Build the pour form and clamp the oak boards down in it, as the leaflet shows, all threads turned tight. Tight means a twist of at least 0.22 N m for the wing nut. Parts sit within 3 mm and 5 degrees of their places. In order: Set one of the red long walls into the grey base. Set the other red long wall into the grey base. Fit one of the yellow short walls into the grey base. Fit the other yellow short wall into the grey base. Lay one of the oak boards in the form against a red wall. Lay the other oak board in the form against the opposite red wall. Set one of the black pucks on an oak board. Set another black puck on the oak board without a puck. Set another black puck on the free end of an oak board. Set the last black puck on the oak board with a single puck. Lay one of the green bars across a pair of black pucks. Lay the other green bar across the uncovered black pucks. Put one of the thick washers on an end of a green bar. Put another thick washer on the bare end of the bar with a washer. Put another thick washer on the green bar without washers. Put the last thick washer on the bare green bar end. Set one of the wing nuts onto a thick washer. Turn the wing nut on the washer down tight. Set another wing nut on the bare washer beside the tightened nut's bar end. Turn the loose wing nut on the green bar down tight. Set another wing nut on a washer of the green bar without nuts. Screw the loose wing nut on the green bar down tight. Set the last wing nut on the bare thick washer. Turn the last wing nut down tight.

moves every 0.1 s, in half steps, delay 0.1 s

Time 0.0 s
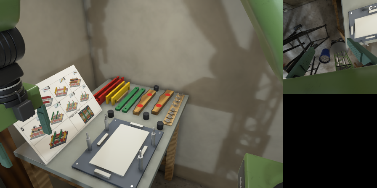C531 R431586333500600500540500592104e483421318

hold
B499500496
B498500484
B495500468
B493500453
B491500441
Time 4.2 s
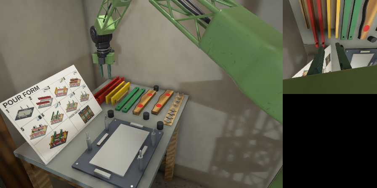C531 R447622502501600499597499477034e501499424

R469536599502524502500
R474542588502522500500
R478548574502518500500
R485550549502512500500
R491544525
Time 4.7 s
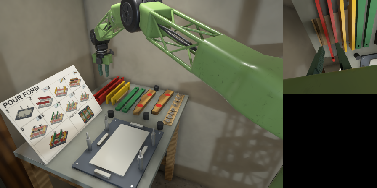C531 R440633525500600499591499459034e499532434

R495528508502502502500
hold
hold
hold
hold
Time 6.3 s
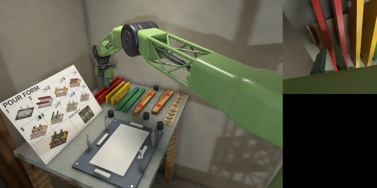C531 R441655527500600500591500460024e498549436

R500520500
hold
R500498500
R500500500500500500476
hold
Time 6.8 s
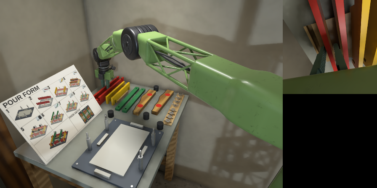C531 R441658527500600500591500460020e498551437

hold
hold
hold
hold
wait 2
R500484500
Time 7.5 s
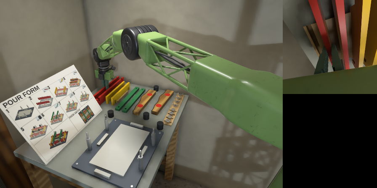C531 R441658527500600500591500460011e498551437

R500466500
R500444500
R500428500
R500406500
R500392498
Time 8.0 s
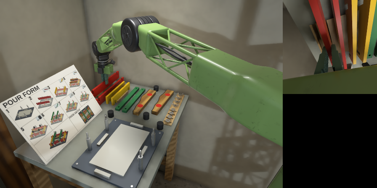C531 R441643527500600500591500460011e499539436

R500386500
R500386500
R500384500
R500384500
R498386498
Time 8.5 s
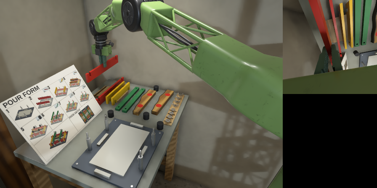C531 R441612527500600500591500460011e501520432

R501392490
R505408468
R508426445
R510460423
R514492409
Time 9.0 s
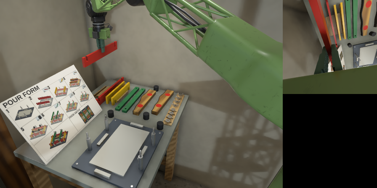C531 R442591516500600500591500460011e503495424

R517518401
R517526397
R516528393
R516528391
R516530391
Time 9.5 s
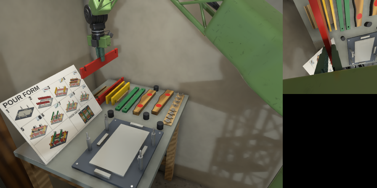C531 R446598489500600501592500460011e504472410

R516530393
R516530393
R518530393
R516530393
R516530393
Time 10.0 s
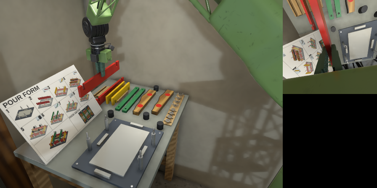C531 R451608457500600501592500460011e502460398

R516530393
R518530393
R518532393
R516532393
R515540397
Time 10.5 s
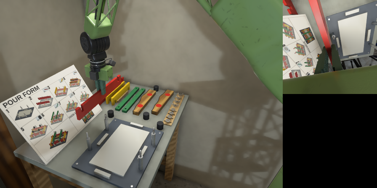C531 R455615431500600501591500460011e497454387

R514554405
R512572423
R508590447
R505602470
R502602486
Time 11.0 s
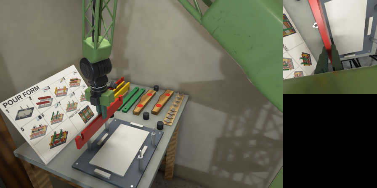C531 R458639413500600500591500460011e486464387

R500586496
R500562500
R500534502
R500512500
hold
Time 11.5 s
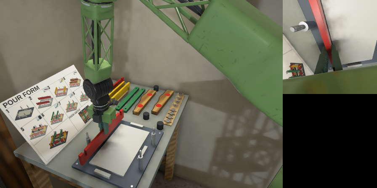C531 R457651413500600500592500460011e481476392

hold
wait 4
R500502500
R500506500
R500508500
R500510500
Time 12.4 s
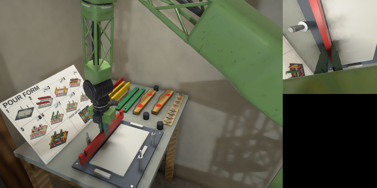C531 R457652413500600500592500460011e480477392

R500510500
R500510500
R500510500
R500510500
R500510500
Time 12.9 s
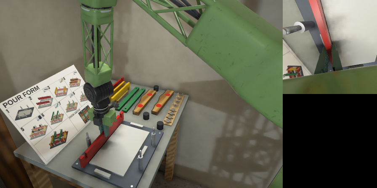C531 R457655413500600500592500460011e479479393

R500508500
R500508500
R500510500
R500508500
R500500500
hold
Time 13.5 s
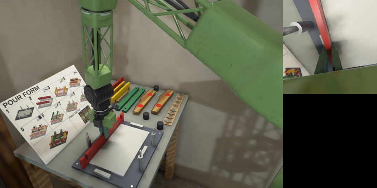C531 R457657413500600500592500460011e478481394

hold
hold
hold
hold
R500500500500500500515
hold
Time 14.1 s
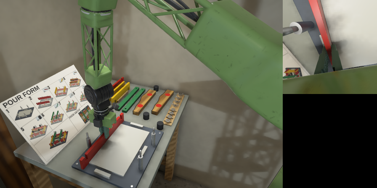C531 R457657413500600500591500460011e478481394

hold
hold
hold
hold
R500484498
R500466500
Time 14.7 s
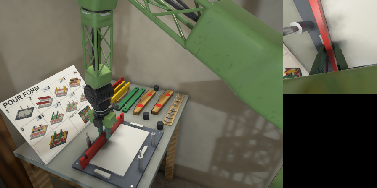C531 R457656413500600500592500460026e479480393

R500442502
R499430510
R496422534
R495428562500500500508
R493450586
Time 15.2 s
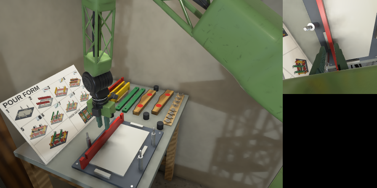C531 R457639418500600500592500460027e487467391

R491476600
R490490608
R492494610
R492496608
R492496608
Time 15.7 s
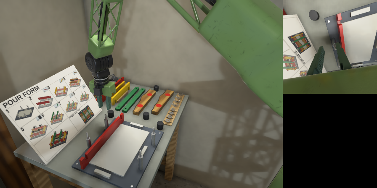C531 R455634445500600500592500460034e494472402

R492496608
R492496608
R490496610
R492496608
R492496608
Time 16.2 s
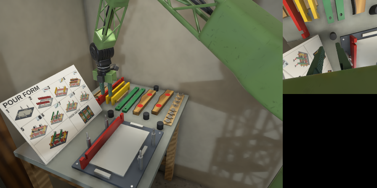C531 R452632476500600499592499460034e499483414

R492496608
R490496608
R492496608
R492496610
R490500608
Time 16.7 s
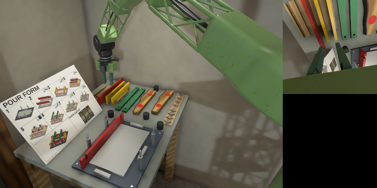C531 R450631505500600499592499460034e502501426

R491512598
R493524582
R496532552
R498534522
R498522504
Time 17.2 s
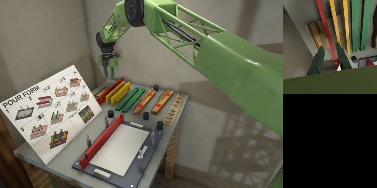C531 R449637523500600500592500460034e503522435

hold
hold
hold
R500500500
hold
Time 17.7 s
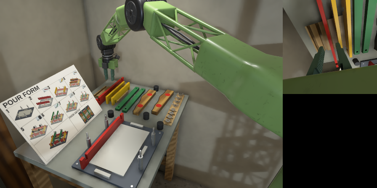C531 R449638523500600500592500460034e503523435

hold
R500516500500500500490
R500534500
R500556500
R500562500
R500558500
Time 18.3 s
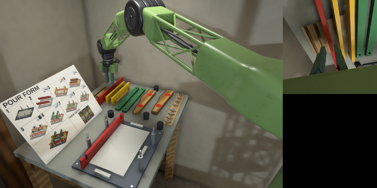C531 R449648523500600500592500460024e502530436

R500550500
R500540500
R500534500
R500520502
hold
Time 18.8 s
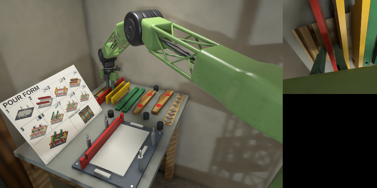C531 R449658523500600500592500460024e502538437

hold
R500500498500500500476
hold
R500500500
hold
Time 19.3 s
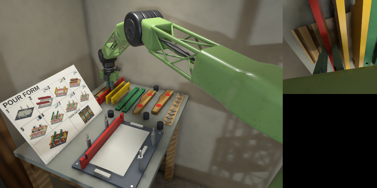C531 R449658523500600500592500460012e502538437

hold
hold
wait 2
R500488500
R500472500
R500452500
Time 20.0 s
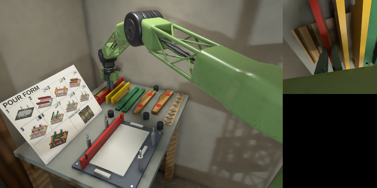C531 R449657523500600500592500460011e502536437

R500438500
R500422500
R500406500
R500396500
R500398500
